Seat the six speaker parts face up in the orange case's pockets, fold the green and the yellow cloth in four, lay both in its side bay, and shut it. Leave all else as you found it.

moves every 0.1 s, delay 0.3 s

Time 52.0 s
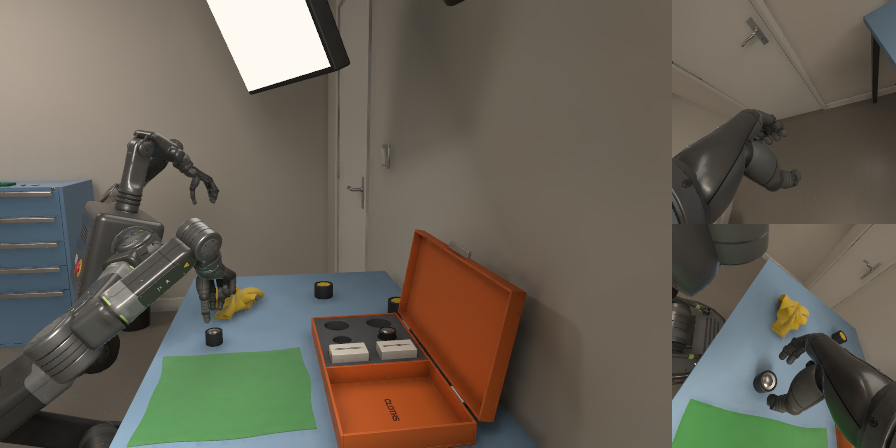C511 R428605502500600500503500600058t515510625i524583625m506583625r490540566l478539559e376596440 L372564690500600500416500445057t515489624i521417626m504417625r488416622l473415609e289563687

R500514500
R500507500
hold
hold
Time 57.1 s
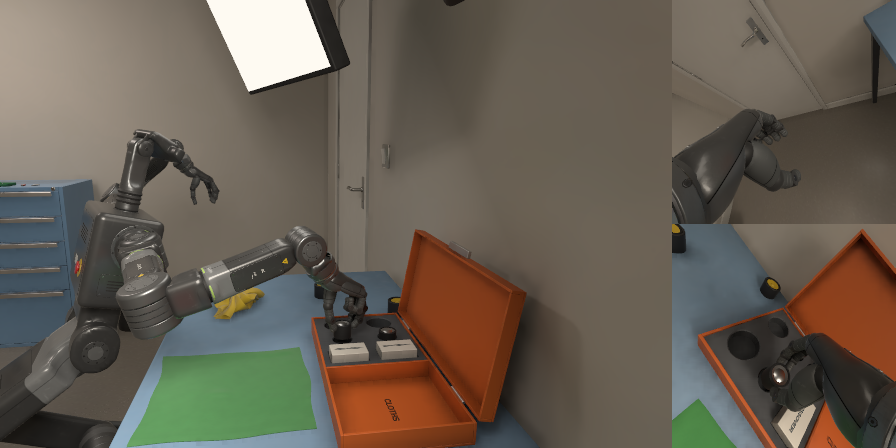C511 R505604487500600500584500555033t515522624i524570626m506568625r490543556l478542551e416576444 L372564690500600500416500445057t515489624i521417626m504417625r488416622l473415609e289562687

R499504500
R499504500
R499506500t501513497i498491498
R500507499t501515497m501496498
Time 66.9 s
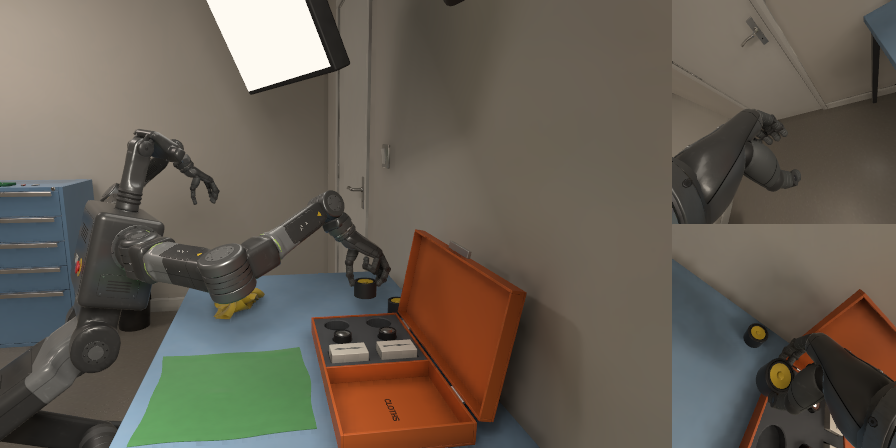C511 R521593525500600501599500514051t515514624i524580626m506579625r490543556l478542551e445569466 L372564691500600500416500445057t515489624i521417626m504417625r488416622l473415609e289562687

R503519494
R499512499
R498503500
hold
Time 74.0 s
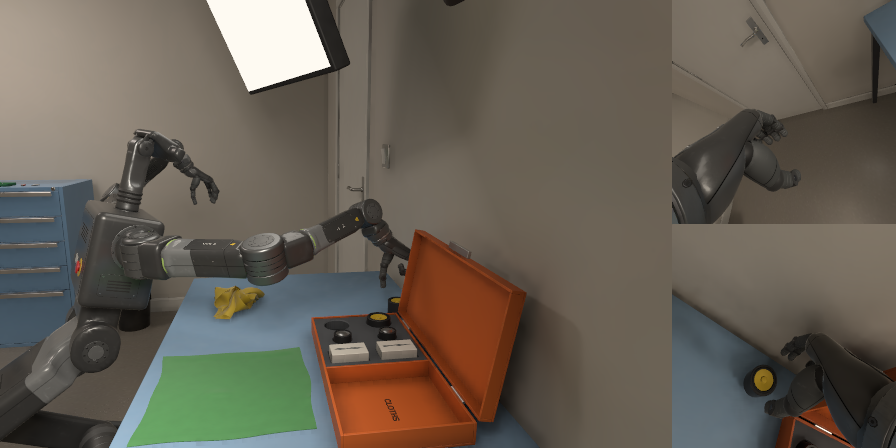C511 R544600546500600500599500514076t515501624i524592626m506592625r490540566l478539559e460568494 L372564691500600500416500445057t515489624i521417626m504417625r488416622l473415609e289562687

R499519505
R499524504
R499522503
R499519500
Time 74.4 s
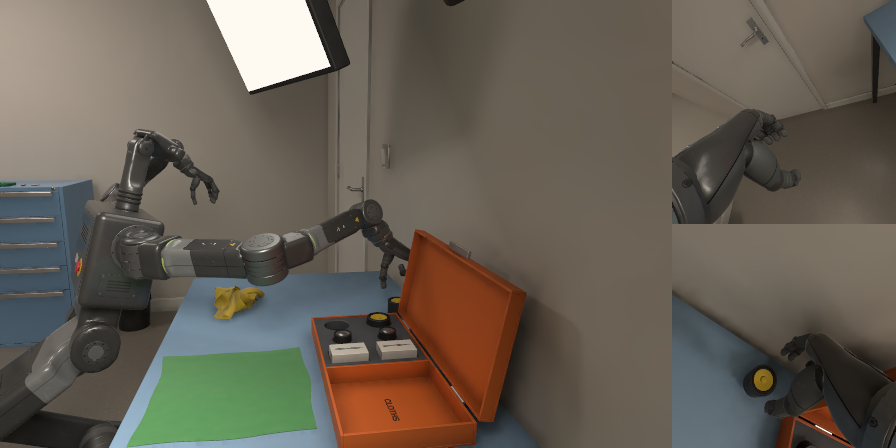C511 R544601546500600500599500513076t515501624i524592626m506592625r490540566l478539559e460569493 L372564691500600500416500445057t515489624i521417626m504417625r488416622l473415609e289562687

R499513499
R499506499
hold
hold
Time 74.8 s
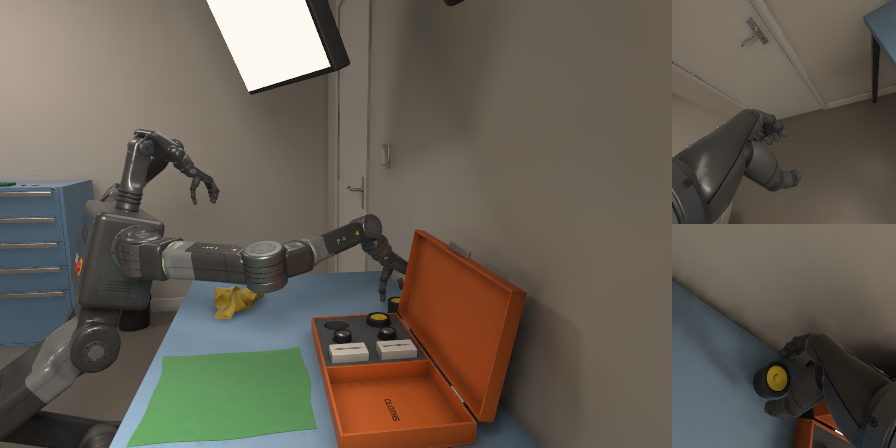C511 R544611547500600500599500514076t515501624i524592626m506592625r490540566l478539559e460573493 L372564691500600500416500445057t515489624i521417626m504417625r488416622l473415609e289562687

Rt500503500i500498500m500497500
Rt500509500i500493500m500492500
Rt500512500i500489500m500488500
Rt500512500i500489500m500488500
Rt500504500i500490500m500495500
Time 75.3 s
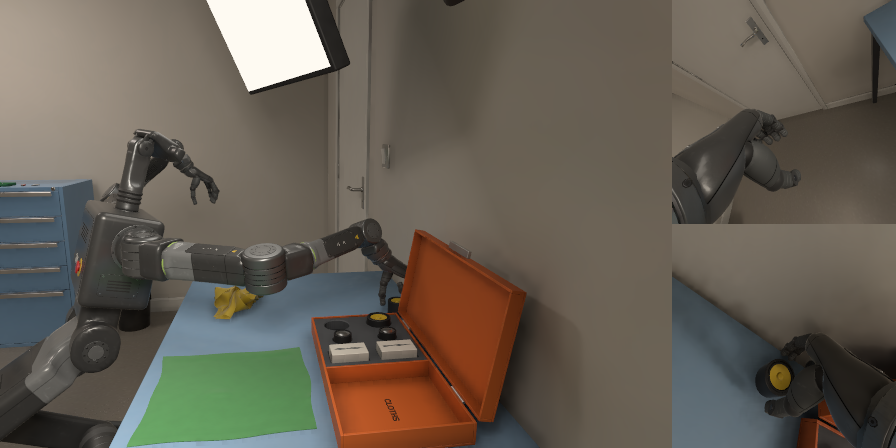C511 R544613547500600500599500513073t515503624i524591626m506591625r490540566l478539559e460574493 L372564691500600500416500445057t515489624i521417626m504417625r488416622l473415609e289562687

Rt500497500i500495500m501500500
Rt500503500i500499500m500498500
Rt501512499i499498499m500495499r500500498l501501498
Rt501520498i499495499m499492498r500500497
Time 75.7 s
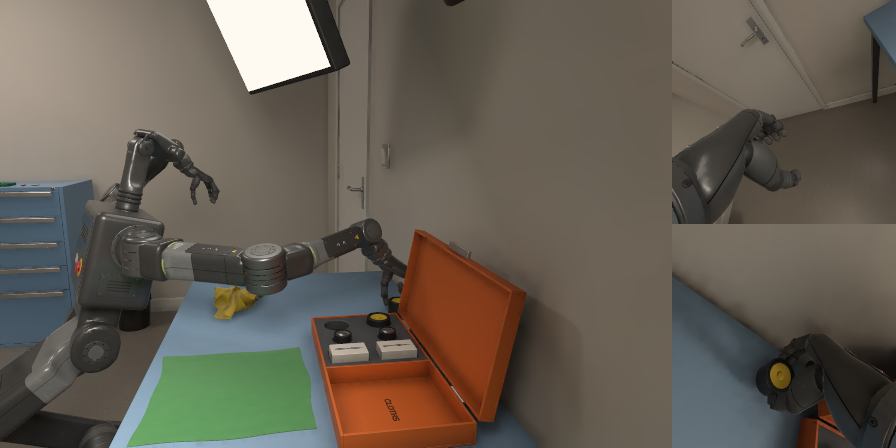C511 R544613547500600500599500513054t515511625i524580626m506580625r490540566l478539559e460574493 L372564691500600500416500445057t515489624i521417626m504417625r488416622l473415609e289562687

Ri499493499l501501497
R499497500t501518497i499490499m500490498r500500497
R499489500r500500497l500500498
R499477500l500500498
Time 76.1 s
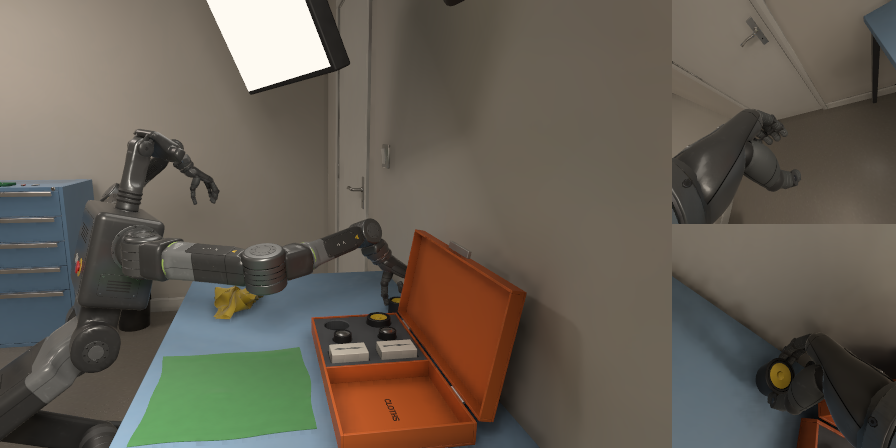C511 R544613547500600500599500513052t515513624i524580625m506580625r490540563l479540558e460574493 L372564691500600500416500445057t515489624i521417626m504417625r488416622l473415609e289562687

R497462499r500500497l500500498e500484503
R493453497e499480501
R478458492r500501497l500501498e495484486
R463471486
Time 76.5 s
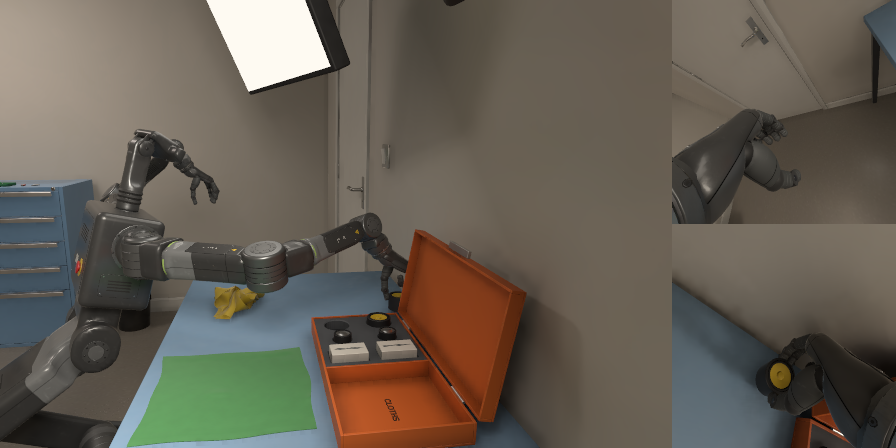C511 R544607547500600500599500513051t515513624i524580625m506579625r490540560l479540555e460573493 L372564691500600500416500445057t515489624i521417626m504417625r488416622l473415609e289562687

R455486481
R453494478t500518498r500501499l500501498
R455499472
R459499465
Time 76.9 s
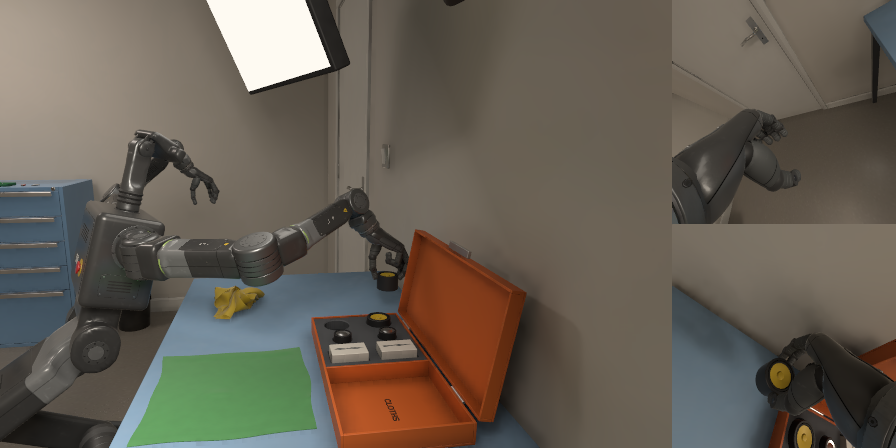C511 R533593544500600500599500513051t515513624i524580625m506579625r490541558l478541553e458567487 L372564691500600500416500445057t515489624i521417626m504417625r488416622l473415609e289563687

R465499458r500501499
R471499454
R475499452
R477501453
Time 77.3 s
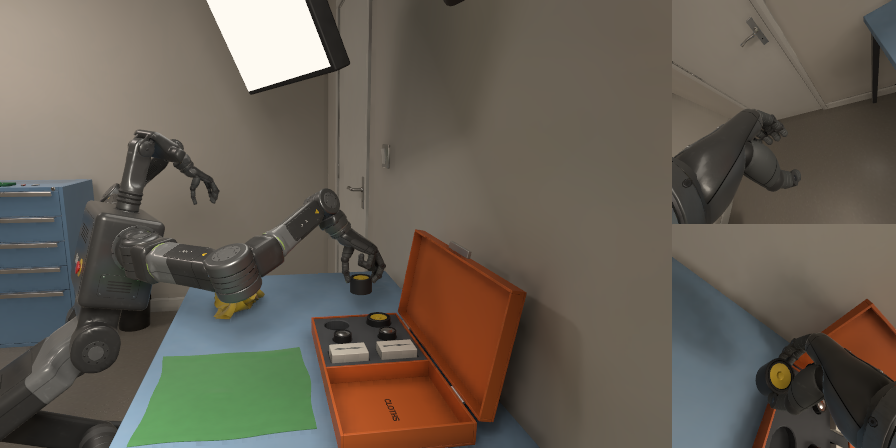C511 R513592530501600500599499513051t515513624i524579625m506579625r490542557l478542551e445570466 L372564691500600500416500445057t515489624i521417626m504417625r488416622l473415609e289562687

R481507461
R486515472
R492520485
R497520494
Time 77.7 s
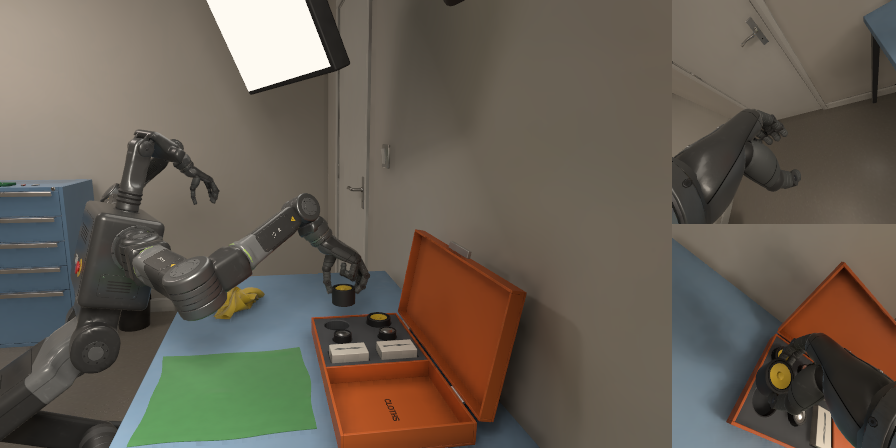C511 R503594511500600500599500513051t515513624i524579625m506579625r490542556l478542551e430572452 L372564690500600500416500445057t515489624i521417626m504417625r488416622l473415609e289562687

R499511499
R499503500
hold
hold
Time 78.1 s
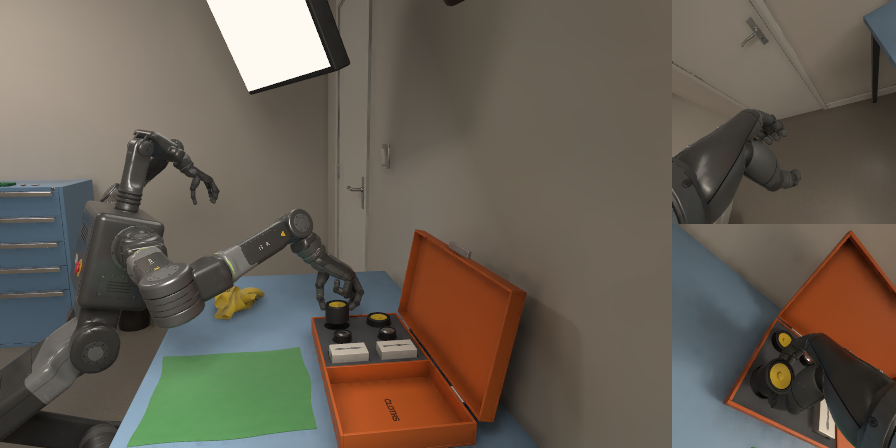C511 R501601507500600500599500514051t515513624i524579625m506579625r490542556l478542551e425573449 L372564690500600500416500445057t515489624i521417626m504417625r488416622l473415609e289562687

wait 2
R499500499
R499502499
R499504499
R499504500
R499503500
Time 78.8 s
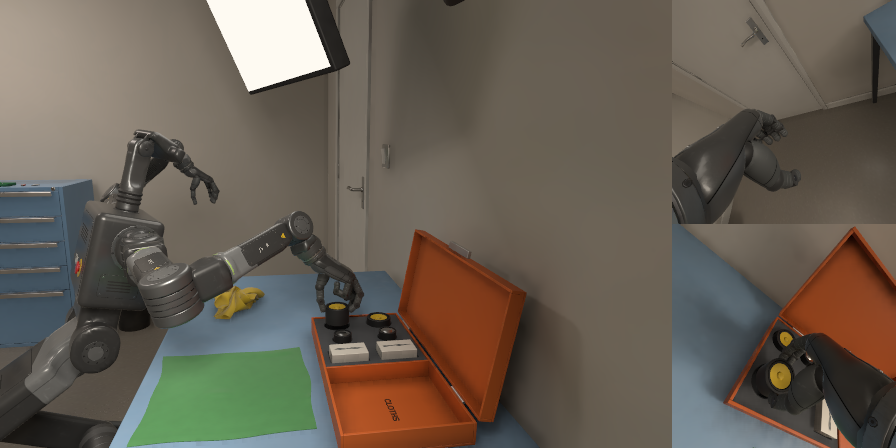C511 R501602507500600500599500514051t515513624i524579625m506579625r490542556l478542551e424573448 L372564691500600500416500445057t515489624i521417626m504417625r488416622l473415609e289562687

R499503500
R499504500
R499504500
R499503500
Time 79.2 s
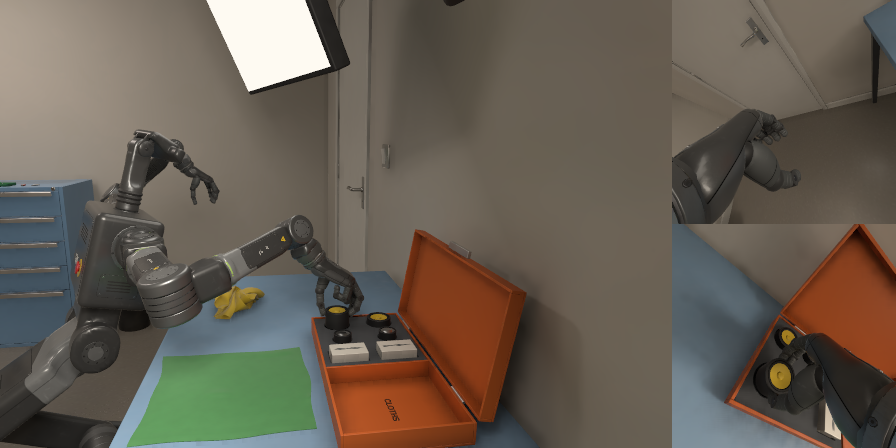C511 R501604507500600500599500513051t515513624i524579625m506579625r490542556l478542551e424573448 L372564690500600500416500445057t515489624i521417626m504417625r488416622l473415609e289562687

R499503500
R499503500
R499503500
R499503500
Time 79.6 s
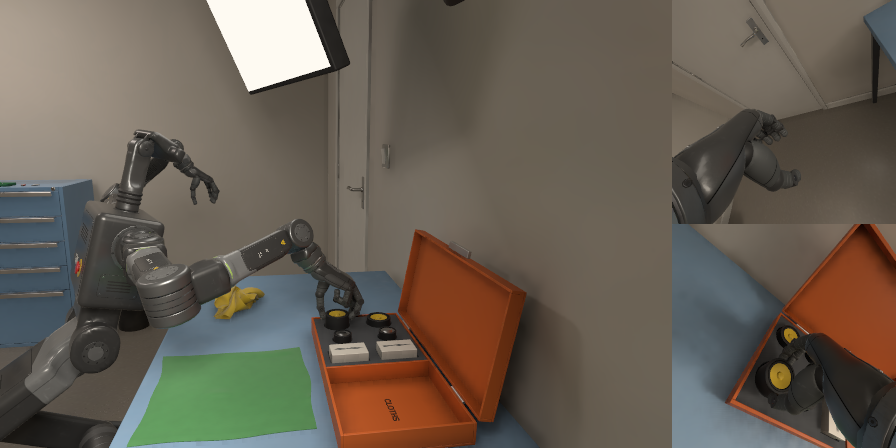C511 R501607507500600500599500513051t515513624i524579625m506579625r490542556l478542551e423573448 L372564691500600500416500445057t515489624i521417626m504417625r488416622l473415609e289562687

R499504499
R499504499
R499503500
hold
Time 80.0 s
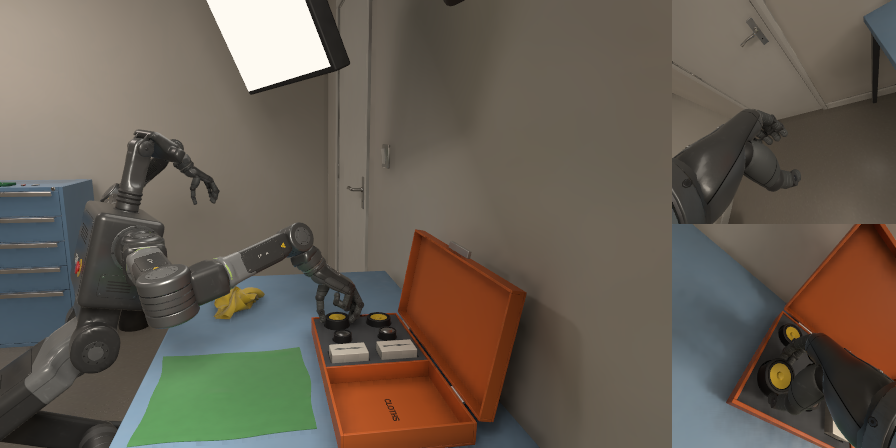C511 R501609507500600500599500514051t515513624i524579625m506579625r490542556l478542551e423573448 L372564691500600500416500445057t515489624i521417626m504417625r488416622l473415609e289562687

hold
hold
Lt500501500i500498500
Lt500506501i501493501m500496501r500507499l500501500
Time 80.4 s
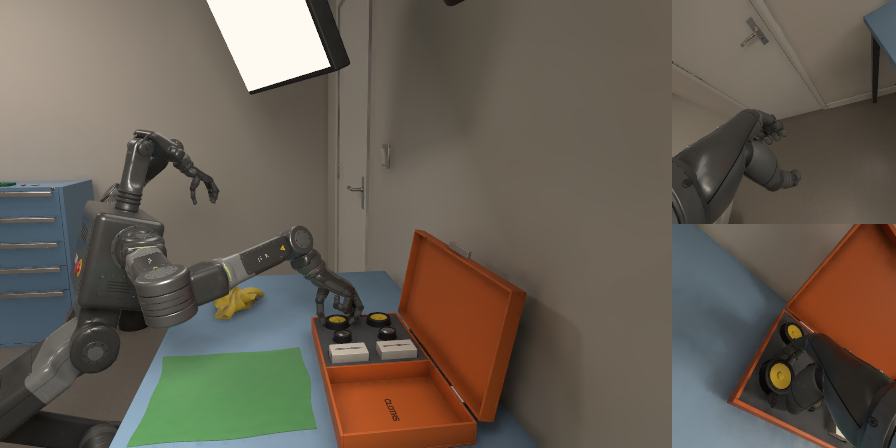C511 R501610507500600500599500513051t514513624i524579625m506579625r490542556l478542551e423573447 L372564691500600500416500445057t515489624i521417626m504417625r488416622l473415609e289562687

Lt500514501i501488501m501489501r501527488l502518499
Lt500519499i502482499m502481500r502542465l505539485
Lt500517498i502484498m502481500r502534451l506544462
Lm501487499r502516462l504527456
Ll500506469
Ll500499486
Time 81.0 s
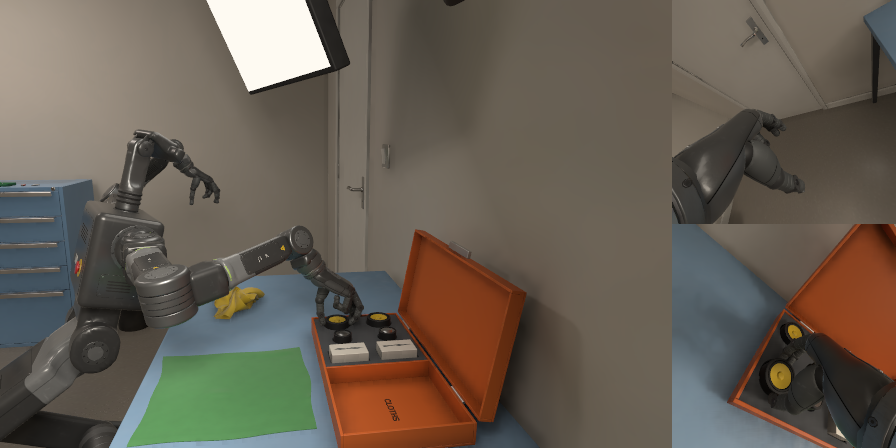C511 R501610507500600500599500513051t514513624i524579625m506579625r490542556l478542551e423573448 L372564691500600500416500445094t515508624i523398625m506399626r489458588l478454593e289562687

Lr500499496l500499494
Ll501500497
hold
Lr500500499
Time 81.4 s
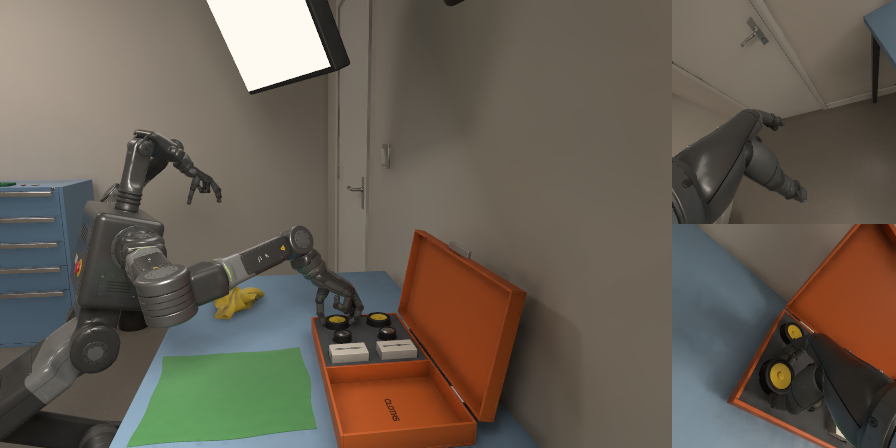C511 R501610507500600500599500513051t514513624i524579625m506579625r490542556l478542551e423573448 L372564691500600500416500445096t515512623i524394624m506393625r490461569l478461561e289562687

R499498500
hold
R500499500
hold
Rt501513499i500494500m500494499 L501500498500501500500t500491502i500506501m500504500
R499500499t500504500i500498500m500498500 L510506490500503500500t500486502i500512501m500509500
R499497499t500499500i500501500m500501500 L520513480500506500500t500484501i500514501m500512500
R499485500t500499500i500501500m500501500 L528518473500509500500t500488500i500512500m500512500
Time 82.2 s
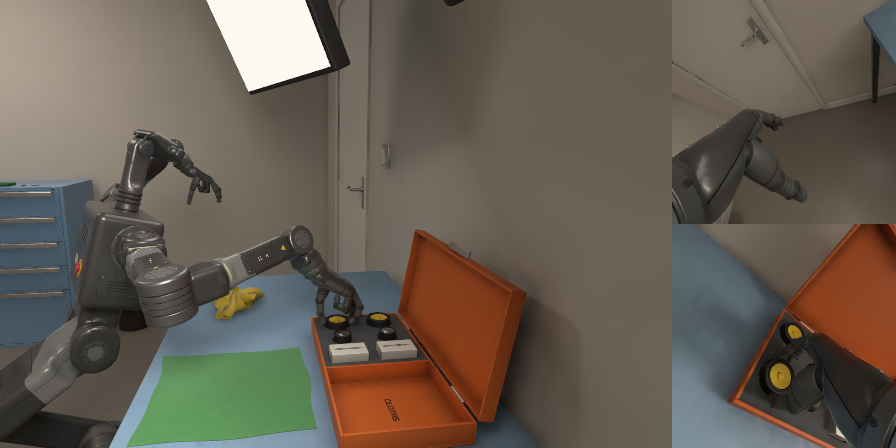C511 R501610507500600500599500514051t514513624i524579625m506579625r490542556l478542551e423573448 L372564690500600500416500445096t515512623i524395624m506393625r490460567l479461559e289562687

R498470502500499500500t501505500i500498500m500498500r500498510l501497509 L531520470500510500500t500490500i500511500m500512500
R493460510500497500500t501512499i499494499m500494499r500498508l501498507 L532521469500511499500t500488500i500511500m500512500
R487463519500494500500t501518498i499491499m500492498r500500503l501499503 L532521470500511499500t500487500i500511500m500512500
R481475529500488500500t501517497i499490499m500491498r500500497l501501498 L533521469500510499500t500496500i500505500m500512500e525491506
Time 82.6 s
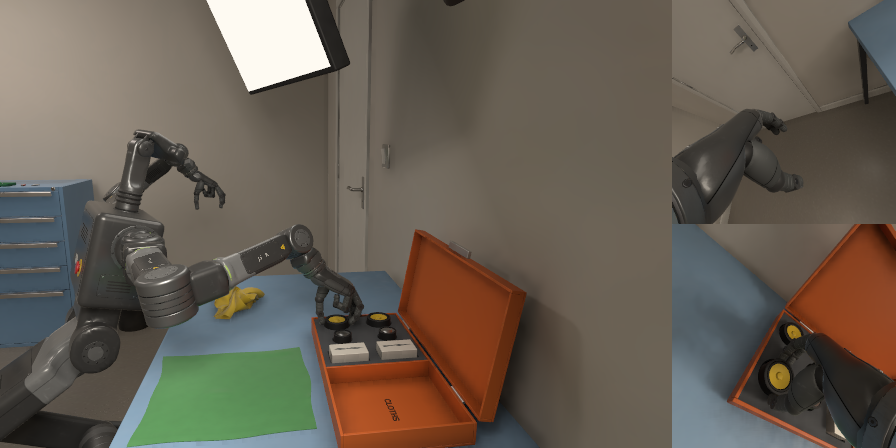C511 R501606507500600500599500514054t514511624i524581626m506580625r490542556l478542551e424573448 L381570681500600500411500454070t515494625i524411626m506407625r490460567l479461559e295560689

R477488536500484500500t500498501i500501501m500501501r500500503l500500502 L533521469500510500500t500498500i500505500m500505500e526489506
R474495540500482500500i501503501m500502502r500500502l500500502 L532520469500511500500t500498500i500503500m500505500
R472498543500482500500r500500502 L532520469500511499500t500495499i500503499m500501499r500500499
R471500544501482500500r500500502l500500502 L531521470499510499500t501484497i499508498m500508498r500500497l500499498
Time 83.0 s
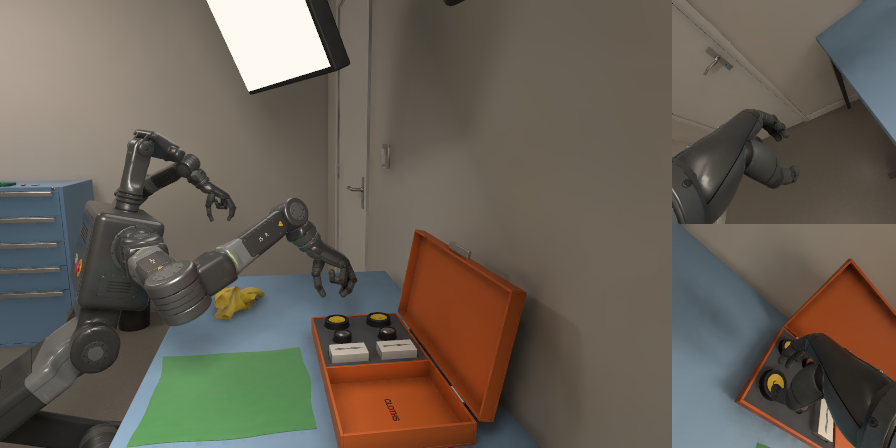C511 R497594515500600500597500523029t516528623i523572625m506572624r490541562l479540556e428572450 L394579669500600500406500467046t515483625i524422626m506421625r490460567l479461559e302558691

R471499545501481500500 L530520471499510499500t500498500i500502500m500501500r500500499l500499500
R472499544500481500500 L525516476500508499500t500492499i500505500m500505500r500499499l500500499
R472499544500482500500 L518511482500506499500t499507501i501496501m500497501r500500501l500500501
R471499544501482500500e521496523 L509505491e511497499
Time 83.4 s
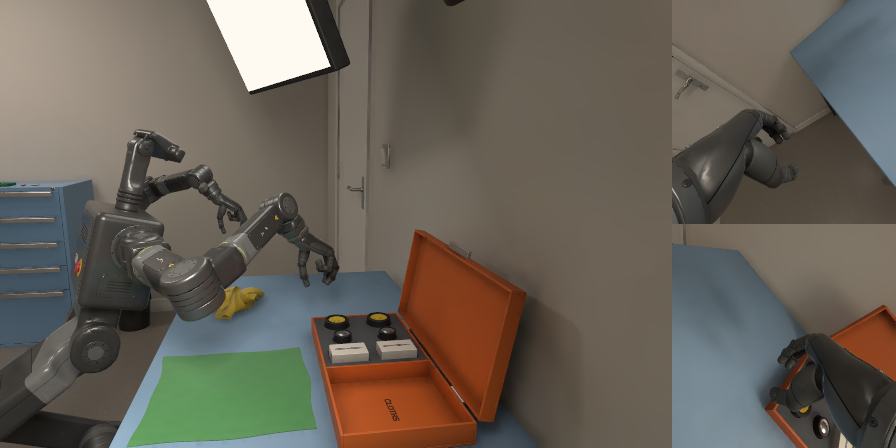C511 R486593533500600500588500548039t515520625i524575626m506574626r490541564l479540558e433572455 L407588656500600500402500482036t515478624i523427625m506426624r490460565l479461559e317555692

R470499544501482500500e521495526 Ll500500501
R470499544500482500500e522494529 Li500499500
R472500542500482501500 L498499500
R478499535501485501500
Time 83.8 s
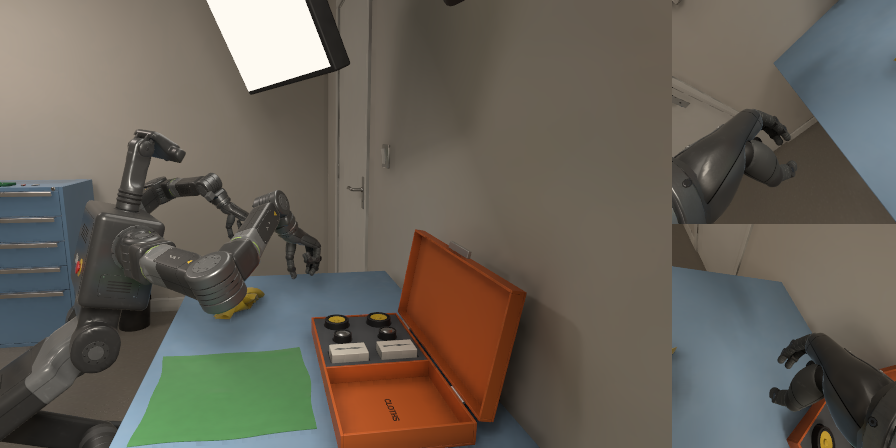C511 R474594555500600500569500572039t515520625i524575626m506574626r490541566l479539560e445570466 L415593647500600500400500491038t515479624i524426625m506426625r490460565l479460559e327554692

R483500526501489500500
R490499514
hold
hold
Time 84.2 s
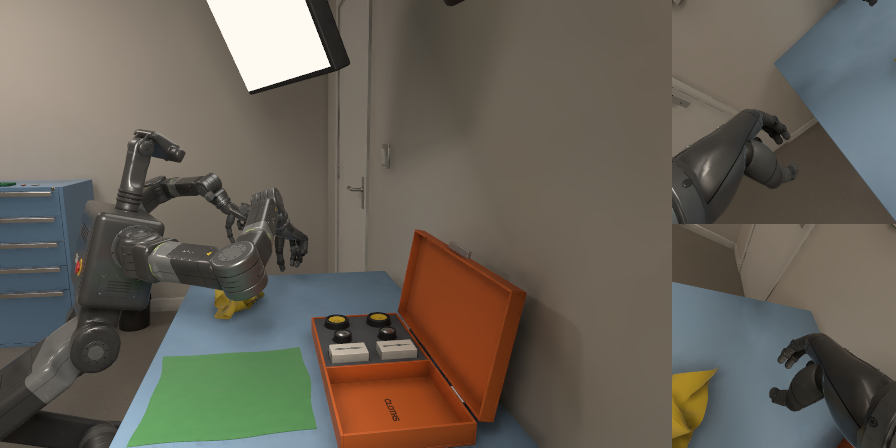C511 R465594571500600500552500585039t515520625i524575626m506574626r490541566l479539560e451569475 L415593648500600500400500491039t515480624i524426625m506425625r490460566l479461559e327554692

R500498499500500500500
hold
R499499500
hold
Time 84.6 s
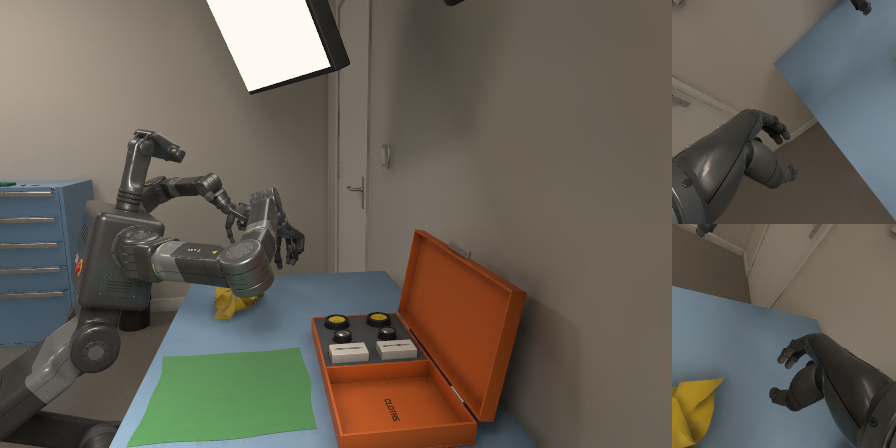C511 R463594574500600500548500588039t515520625i524575626m506574626r490541566l479539560e453569478 L415593647500600500400500491039t515480624i524426625m506425625r490460566l479461559e327554692

L499499500
L499499501
hold
hold
hold
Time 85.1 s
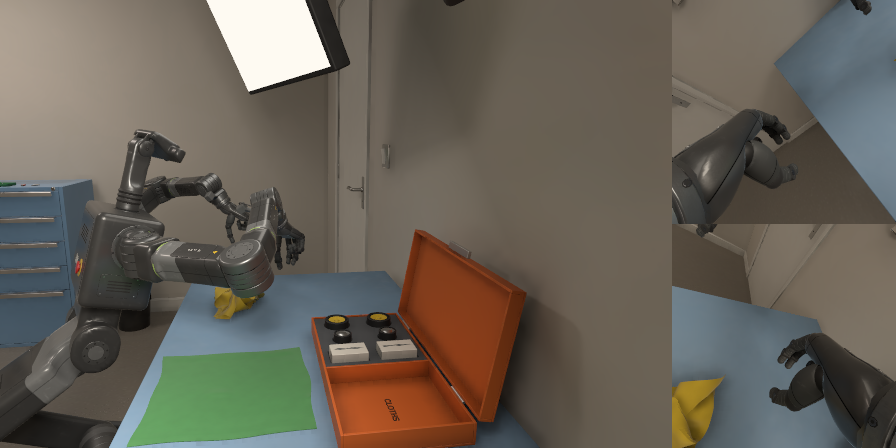C511 R463594574500600500548500588039t515520625i524575626m506574626r490541566l479539560e453569478 L415593648500600500400500491039t515480624i524426625m506425625r490460566l479461559e327555692

R499496499 L498497499
R499490499e500499502 L498491499e503503500
R498483499501500499500e498495503 L498483499e503502500
R498478499e496488502 L498477499501500499500e502494497
R498475499e496483503 L498474498e501488496
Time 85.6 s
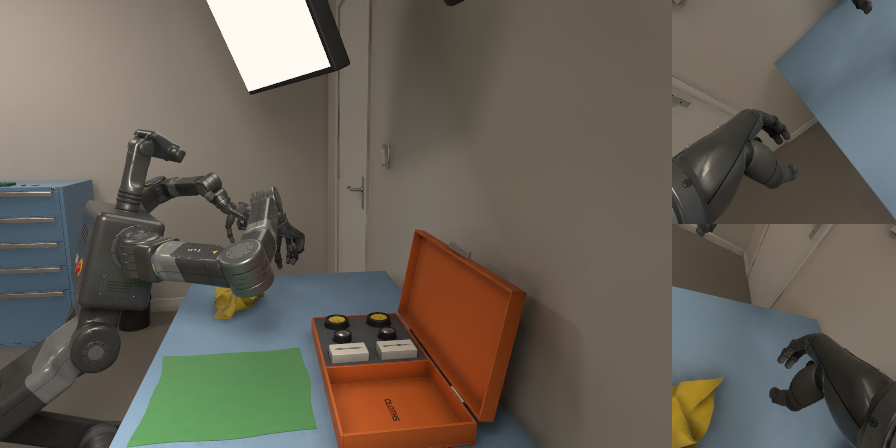C511 R463593574500600500548500588039t515520625i524575626m506574626r490541566l479539560e453569478 L415593648500600500400500491039t515480624i524426625m506425625r490460566l479461559e326554692

R499471499e497483505 L499471499e502488495
R499473500e497483505 L499474500e501487495
R500476500e496482502 L500477500e499485495
R499478500e496482502 L499478500e499484495
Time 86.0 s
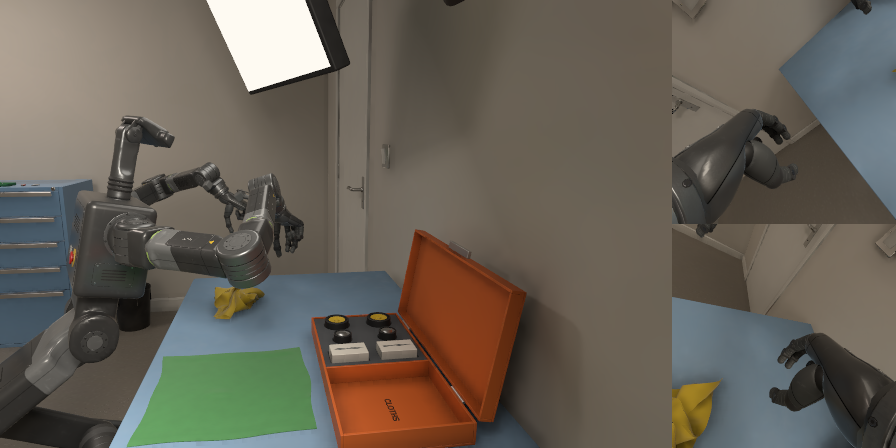C511 R463583574501600501548499588039t515520625i524575626m506574626r490541566l479539560e452564478 L414582647501600501400501491039t515480624i524426625m506425625r490460566l479461559e327552691

R499480500e496483501 L499479500e499485495
R499480500e496483502 L499480500e499486495
R499479500e496482502 L499479500e500486495
R499480500e496483501 L500480500e500485495
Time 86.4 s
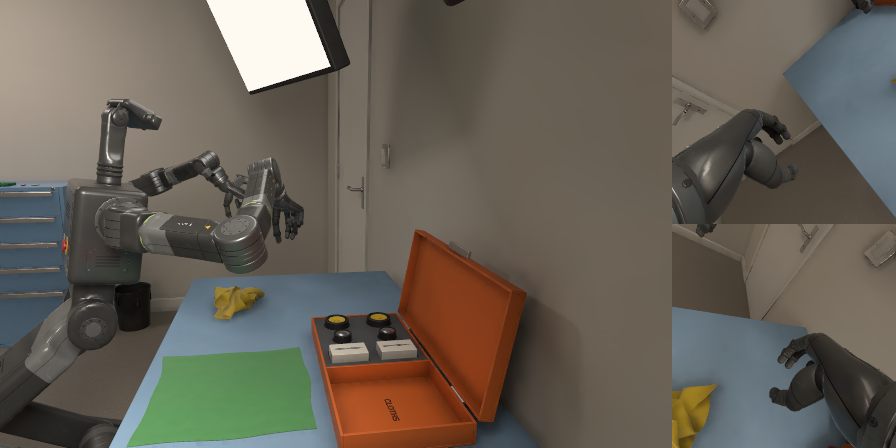C511 R463572574501600501548499588039t515520625i524575626m506574626r490541566l479539560e450555480 L414571647501600501400501491039t515480624i524426625m506425625r490460566l479461559e327544688

R499480500e496483502 L500481500e500485495
R500478500e496483502 L499479500e500485495
R500478500e496482503 L499478500e500485495
R499479500e496483503 L499478500500500500500e501485495
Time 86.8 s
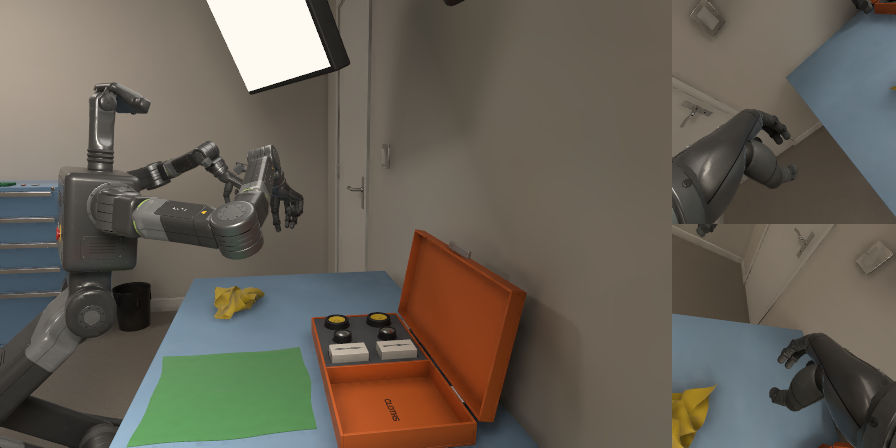C511 R463565574501600501548499588039t515520625i524575626m506574626r490541566l479539560e448549480 L415564647501600501400501491039t515480624i524426625m506425625r490460566l479461559e326540687

R499479500e497483503 L500480500e501486495
R500480500e497485504 L500481500e502489496
R500485500499500501500e497488503 L500485500e502493496
R500490500e497492503 L500489500499500500500e502496496
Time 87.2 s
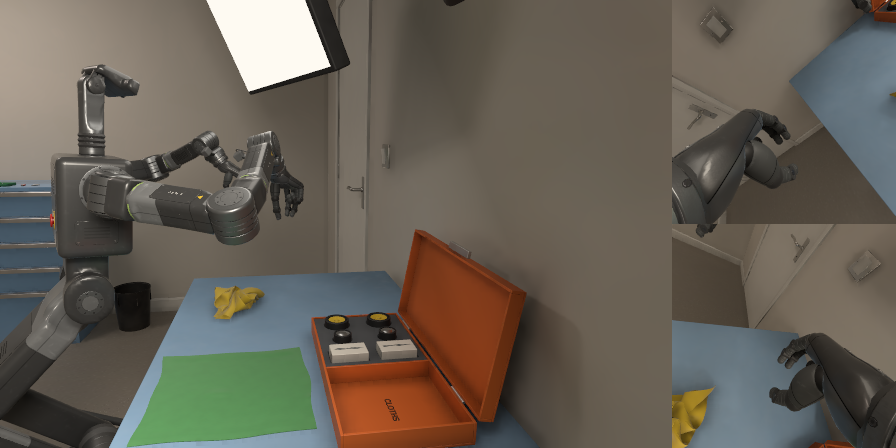C511 R463556574501600501548499588039t515520625i524575626m506574626r490541566l479539560e447542482 L415555648501600501400501491039t515480624i524426625m506425625r490460566l479461559e326533685

Re498500502 Le502502497
hold
hold
hold
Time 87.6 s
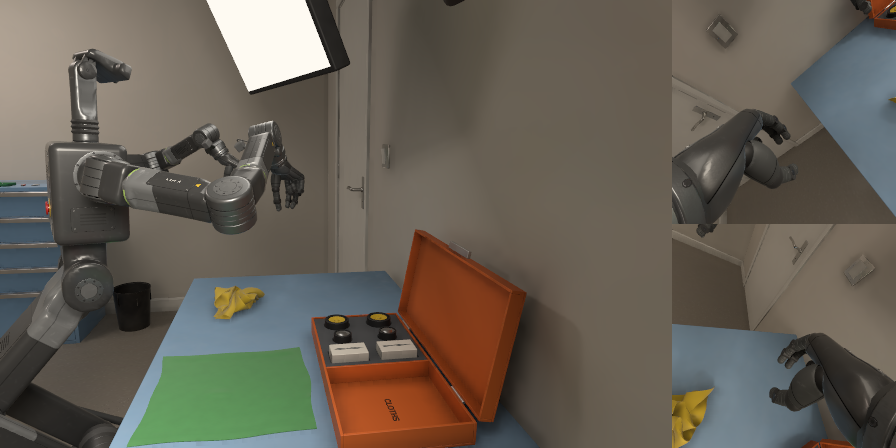C511 R463551574500600500548500588039t515520625i524575626m506574626r490541566l479539560e446537483 L415550648500600500400500491039t515480624i524426625m506425625r490460566l479461559e327530683

L498498499
hold
B499496497
R499499500 B498488493
